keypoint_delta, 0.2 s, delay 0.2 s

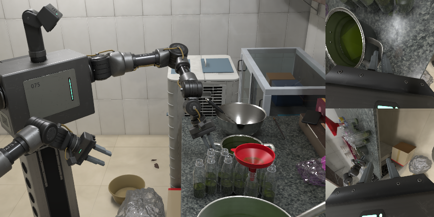R -241 699 1082, 75 61 24, -60 79 -13, 38. L 195 817 1328, 41 88 -23, -90 44 6, 11. Camera 1728, -1 42 91, 100 3 0

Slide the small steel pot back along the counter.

R500500500 L515499499509495500489505501
